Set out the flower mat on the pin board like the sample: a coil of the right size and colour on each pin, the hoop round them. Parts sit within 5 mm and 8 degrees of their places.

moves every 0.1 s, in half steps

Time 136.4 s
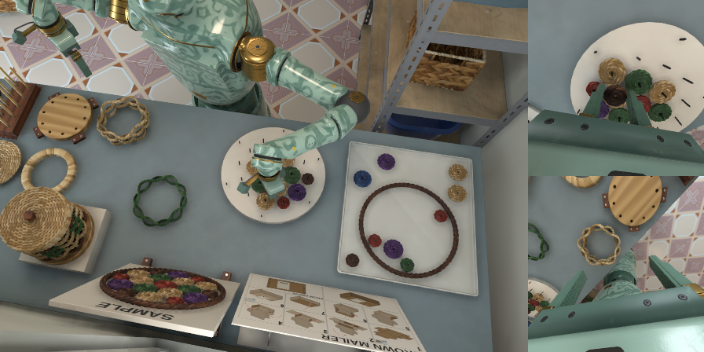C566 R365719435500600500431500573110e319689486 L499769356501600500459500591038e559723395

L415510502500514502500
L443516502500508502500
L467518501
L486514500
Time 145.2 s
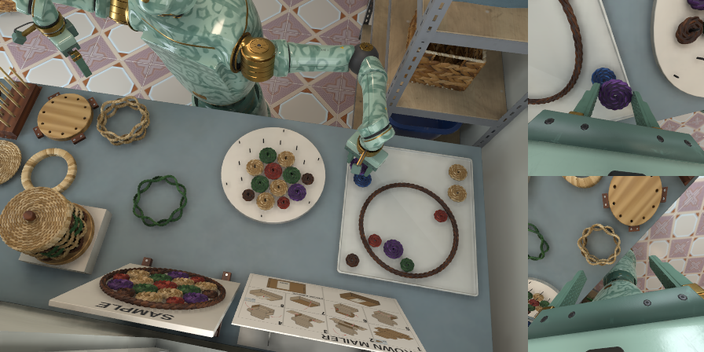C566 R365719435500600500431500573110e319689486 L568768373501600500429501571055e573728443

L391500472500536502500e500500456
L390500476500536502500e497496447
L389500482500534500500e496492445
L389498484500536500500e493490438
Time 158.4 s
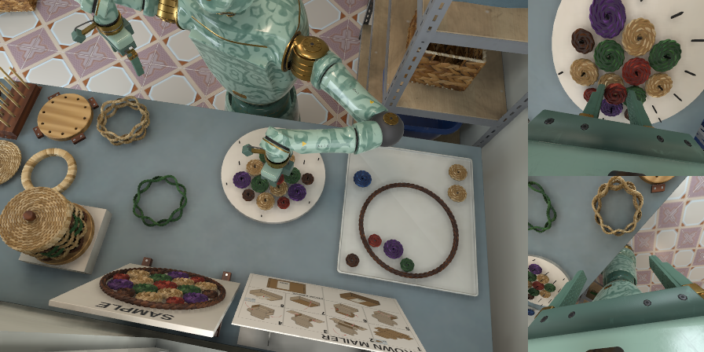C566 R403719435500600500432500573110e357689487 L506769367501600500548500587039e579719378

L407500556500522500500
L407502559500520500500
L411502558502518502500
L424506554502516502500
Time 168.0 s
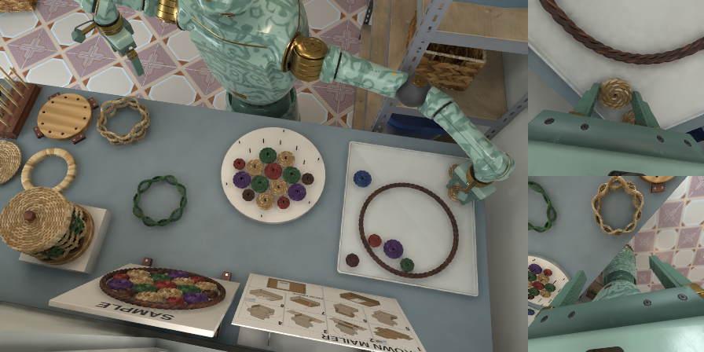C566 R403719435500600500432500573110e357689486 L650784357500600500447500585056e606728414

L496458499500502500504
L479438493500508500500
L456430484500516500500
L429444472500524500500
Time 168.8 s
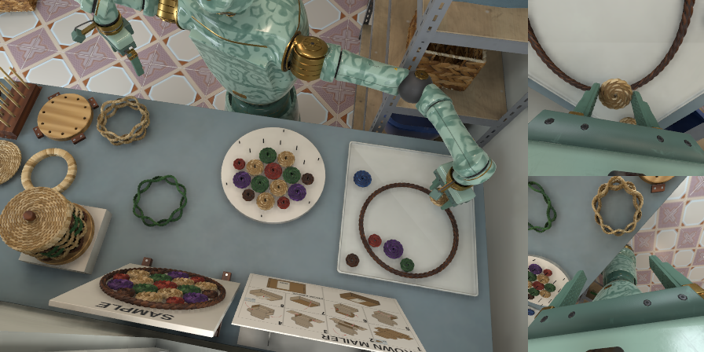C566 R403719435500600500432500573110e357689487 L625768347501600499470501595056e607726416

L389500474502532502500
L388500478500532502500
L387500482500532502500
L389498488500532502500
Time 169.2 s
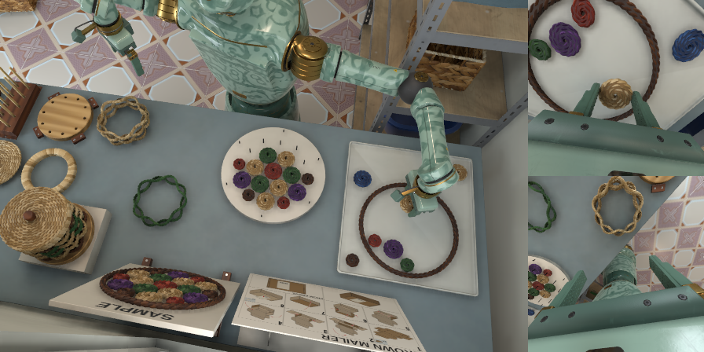C566 R403719435500600500432500573110e357689487 L602769342501600499493501600056e606725414

L384498494502532502500
L383498500500532502500e490502470
L386500506500534500500
L387500512500534502500
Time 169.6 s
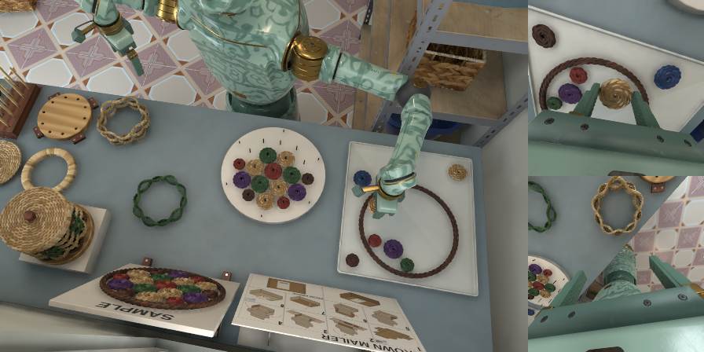C566 R403719435500600500432500573110e356689487 L578768342501600499516500599056e604724408

L387500516502534502500
L387498524502534502500
L391498529500534500500
L392500535500534500500
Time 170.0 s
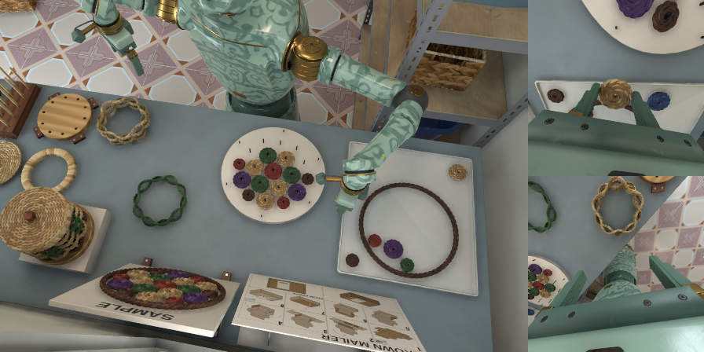C566 R403719435500600500432500573110e357689487 L554768346501600499540500591056e600723401

L395500542502532502500
L396500548502532502500
L400498552500534500500
L403498557500532500500e466492455
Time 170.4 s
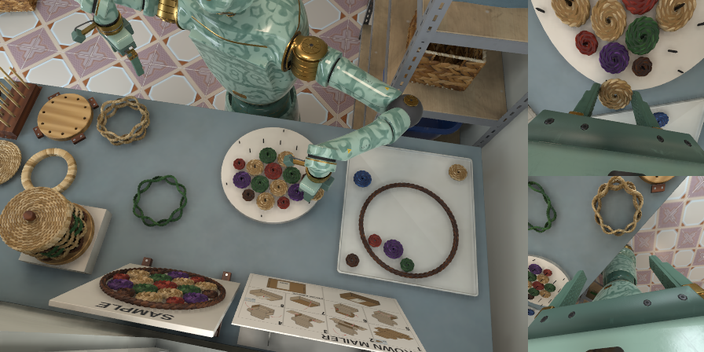C566 R403719435500600500432500573110e357689487 L533769356501600500561500579056e594722392

L404500561500532502500e458486454
L408500566500530502500
L414498569502530500500
L415498573502528500500
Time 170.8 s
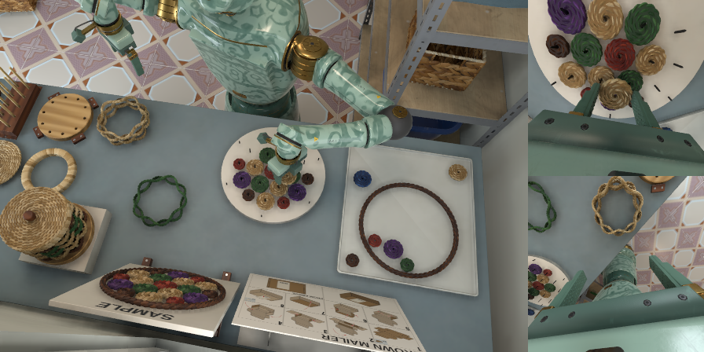C566 R403719435500600500432500573110e357689487 L513769369501600499577500563056e584720382

L417500575502528500500
L418502579500528502500
L424502580500526502500
L435506574502522502500
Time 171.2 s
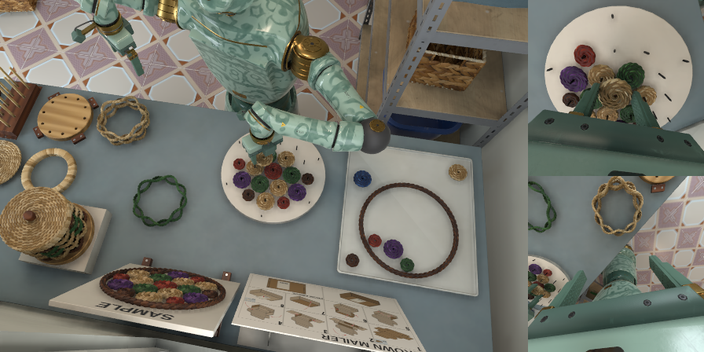C566 R403719435500600500432500573110e357689487 L497769385500600499588500547056e566717371

L447510563502516500500
L463516545502510500500
L478518525
L490512511
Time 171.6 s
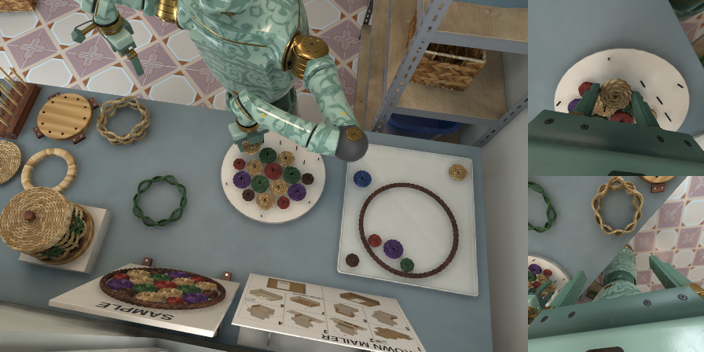C566 R402719435500600500432500573110e357689487 L488772395501600500592499539056e554717366

hold
hold
hold
L500500500
L498502500
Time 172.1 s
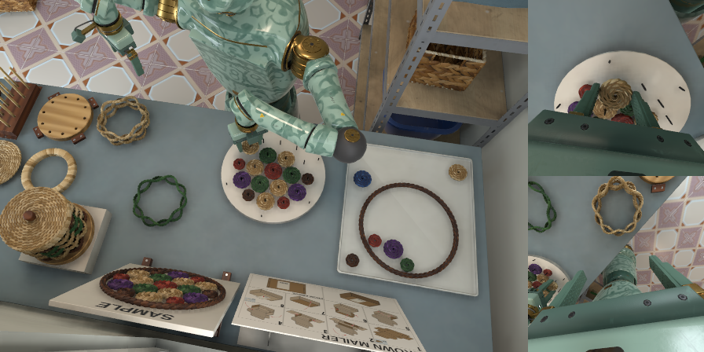C566 R403719435500600500432500573110e357689487 L488773395500600500592500539056e553718365

L496504499
L498508500
L500510502
L502510502
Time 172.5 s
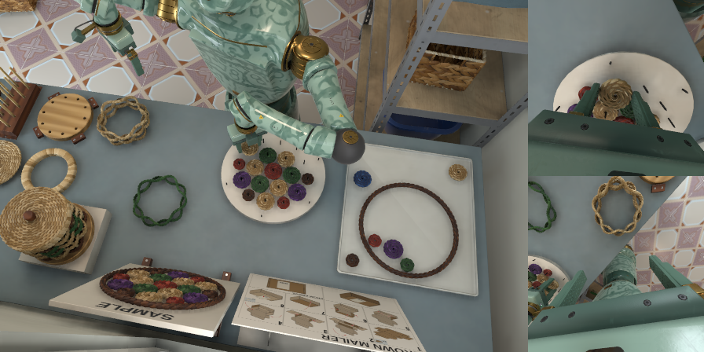C566 R403719435500600500432500573110e356689487 L487775396500600500592500539056e552719365

L500510500
L500510500
L500510500
L502510500
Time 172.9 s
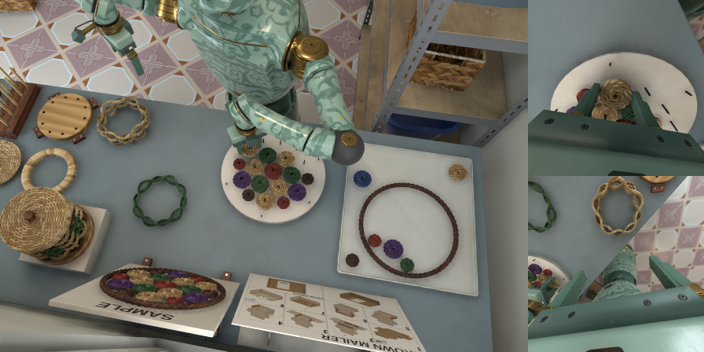C566 R402719435501600500432500573110e357689487 L487777395500600500592500539056e552721365

L500512500
L500512502
L500510502
L502510500
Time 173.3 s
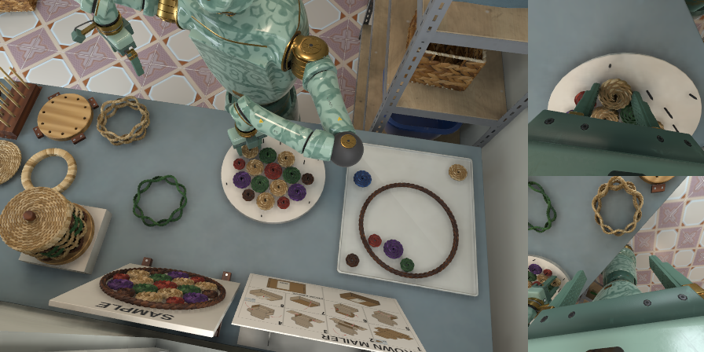C566 R402719435501600500432500573110e357689487 L487780395500600500592500539056e552723365

L502510500
L500508500
L500504502
L500498500
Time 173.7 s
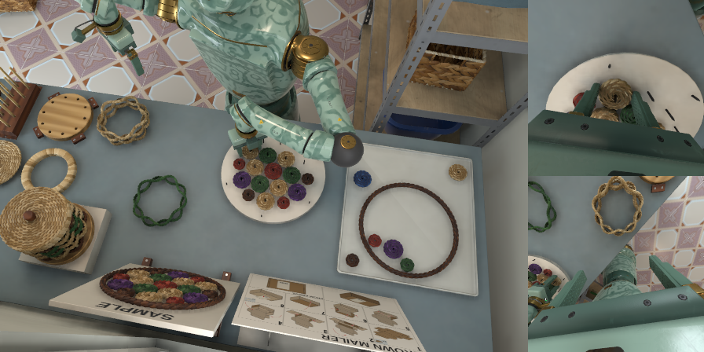C566 R403719435500600500432500573110e357689487 L487781395500600500592500539056e552724365

hold
hold
L502500502
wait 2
L500498502500500500510
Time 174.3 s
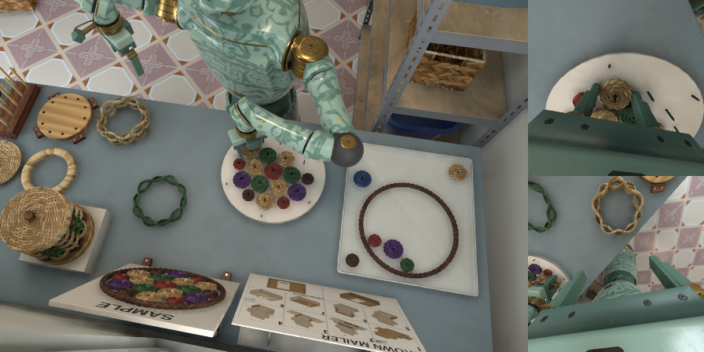C566 R402719435500600500432500573110e357689487 L487781395500600500592500539056e552724365

L500498502500500500507
hold
L500500500
L500496500
L500482500
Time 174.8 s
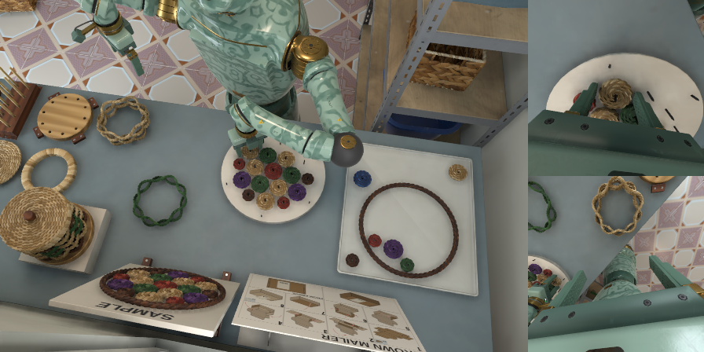C566 R403719435500600500432500573110e357689487 L487780395500600500592500539063e552723365

L500468502
L502454502
L502450502500502500507
L500456500
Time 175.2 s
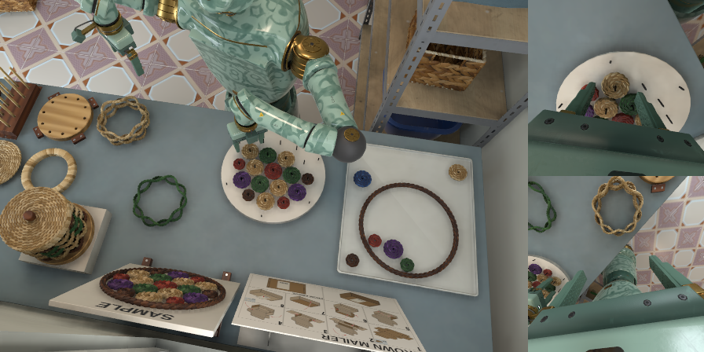C566 R403719435500600500432500573110e357689487 L487771395500600500592500539070e553717365

L500468500500500500500
L500482502
hold
hold
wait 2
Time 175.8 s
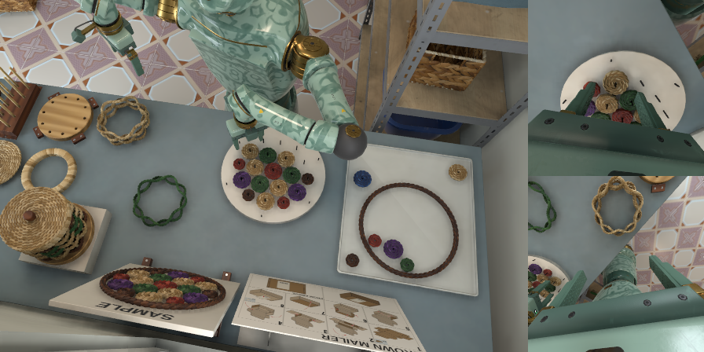C566 R403719435500600500432500573110e357689487 L487768395500600500592500539070e553714366

hold
B504499496
B509499490
B513498484
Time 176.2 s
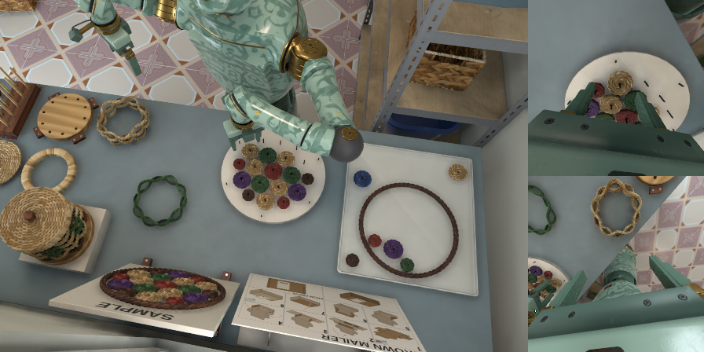C566 R400719435500600500433500574110e355689487 L484768394500600500593500537070e550714364

B517497480
B519497478
B519497478
B516498480
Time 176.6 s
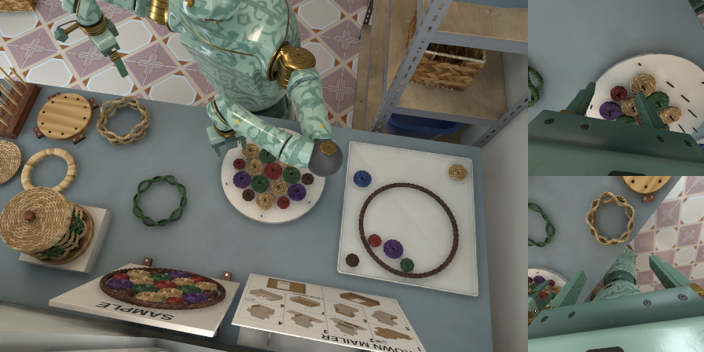C566 R391719435501600500438500578110e350689490 L472768388500600500595500531070e537714354

B512498485
B508499490
hold
hold
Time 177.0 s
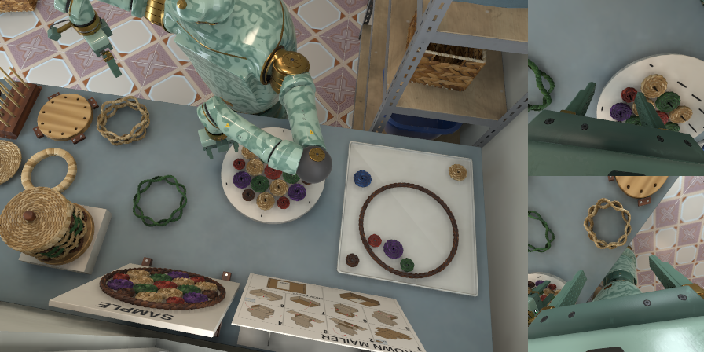C566 R388719435501600500440500580110e348689491 L468768387500600500596500529070e530714350

hold
hold
L500500500
hold
hold
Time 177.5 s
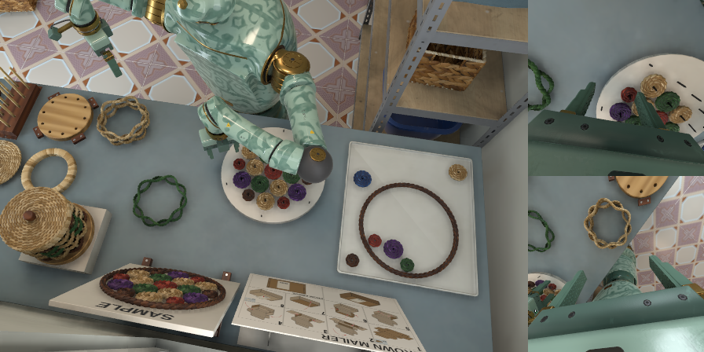C566 R388719435501600500440500580110e348689491 L468768387500600500596500529070e530714350

L516498488500496500500
L532500472500492500500
L553500453500488500500
L569498439500484500500
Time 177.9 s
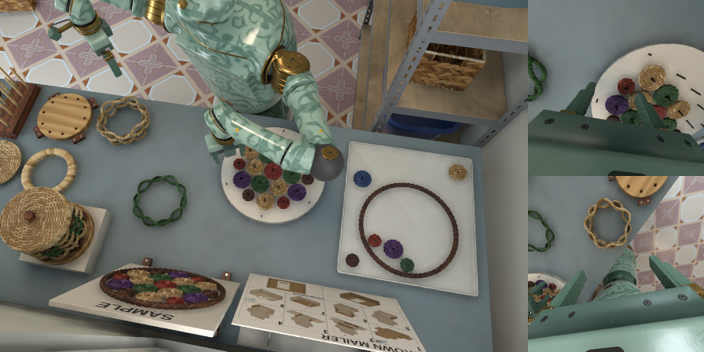C566 R388719435501600500440500580110e348689491 L474768381500600500594500534070e540715352

L582498433500480500500
L588500432500478500500
L588500436500478500500
L590498436498476498500
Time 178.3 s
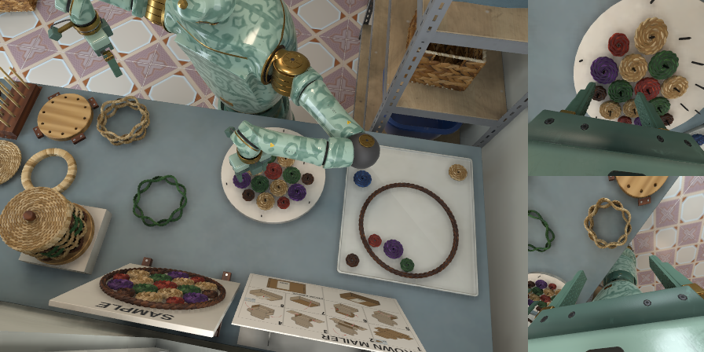C566 R388719435501600500440500580110e348689491 L492768367499600501588500548070e564719364

L596498439498474498500
L597500443500474498500
L598500447500474500500
L600500452498474500500
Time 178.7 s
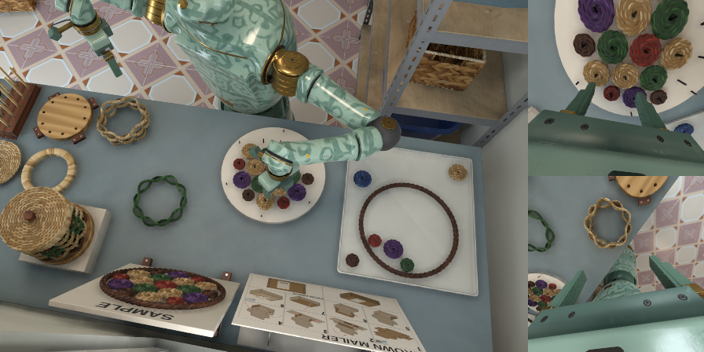C566 R388719435501600500440500580110e348689491 L512768355499600501577500563070e579722378

L602498454498474498500
L605498458500474498500e540512560
L604500464500474500500e532516557
L605500469498472500500
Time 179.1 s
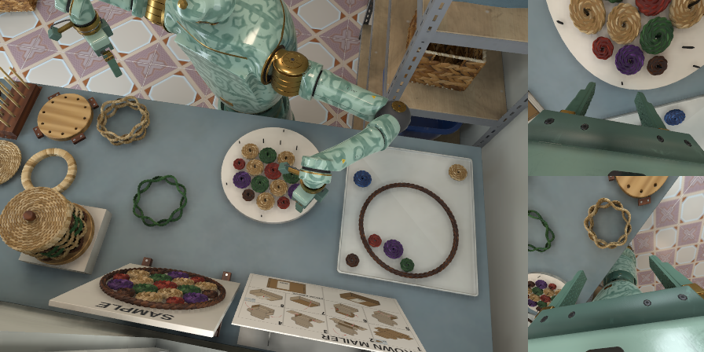C566 R388719435501600500440500580110e348689491 L533768346499600501564500577070e588725392

L609500475498472498500
L610498479500472498500
L609498485500472498500e514510540
L610500491500470498500e512514540
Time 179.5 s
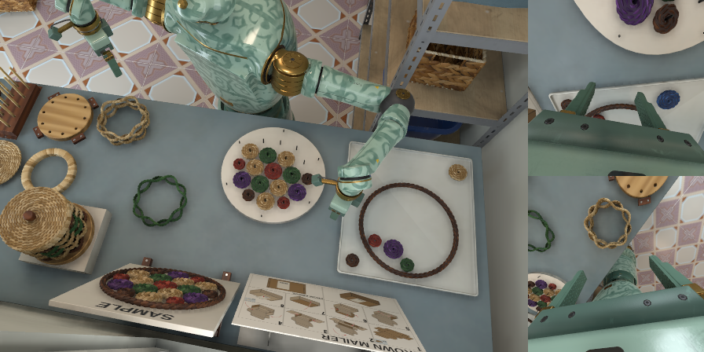C566 R388719435501600500440500580110e348689491 L556768342500600501547500588070e592727402

L611500498498470500500e512510542
L611500502498472500500e510506540
L610498508500472500500e508506531
L609500513500472498500e506512531
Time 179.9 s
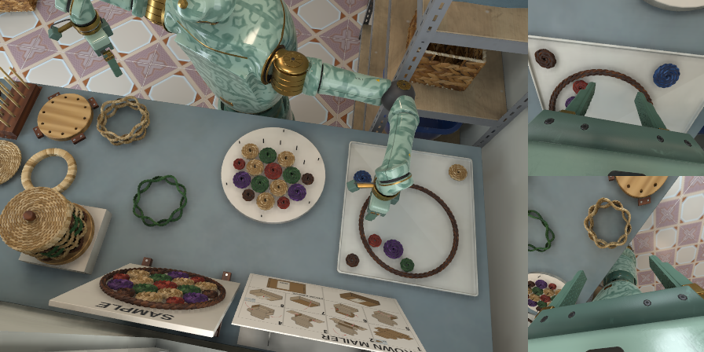C566 R388719436501600500440500580110e348689491 L580768342499600500527500596070e594728410

L608500519500472498500
L607500525500474498500
L605498529500474498500
L604498533498474498500e502512516
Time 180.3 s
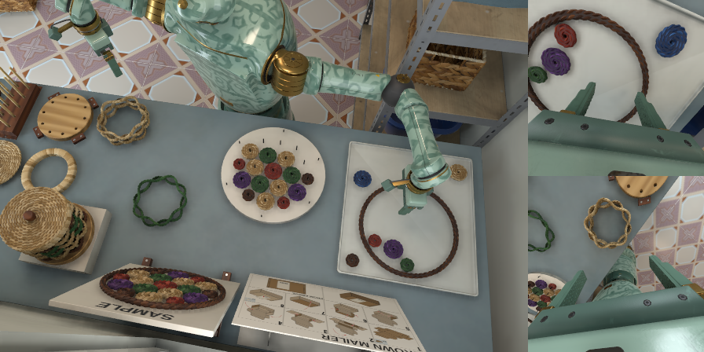C566 R388719436501600500440500580110e348689491 L602768347499600501508499600070e595729416

L604500537500472498500
L601500541500474500500
L598500546500476500500
L600500551500476498500e499506506
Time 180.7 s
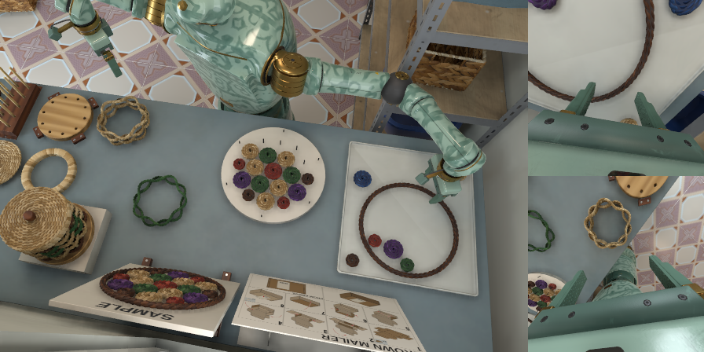C566 R388719435501600500440500580110e348689491 L624768356499600500489500599070e596730419

L596500550500476498500e499508494
L594502552500476498500
L591508555500478498500
L585518555500480498500
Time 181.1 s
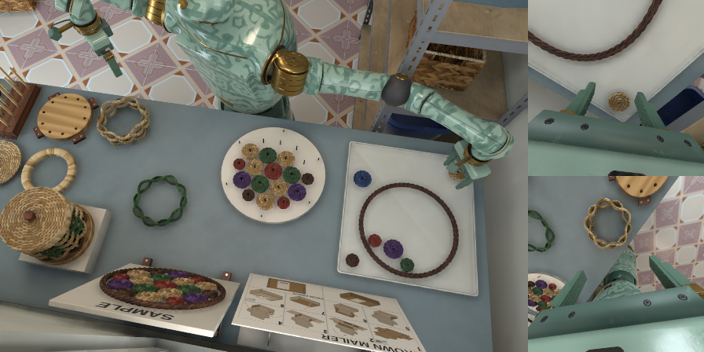C566 R388719435501600500440500580110e348689491 L644768367499600500472500596070e595731417

L568532546500482498500
L550542535500486498500
L530538518500492498500
L513530506500496498500
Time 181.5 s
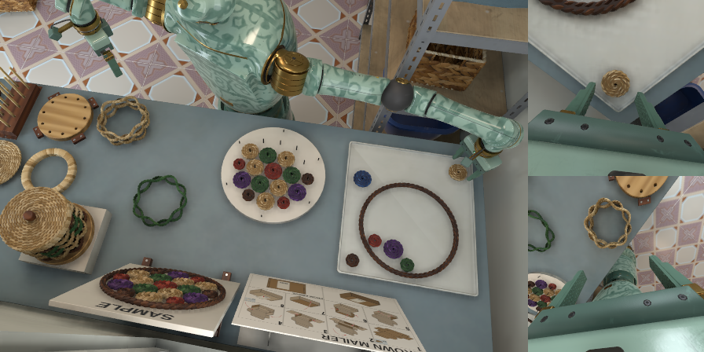C566 R388719436501600500440500580110e348689491 L655776376499600500462499592070e595730412

L506516499
hold
L500500498
hold
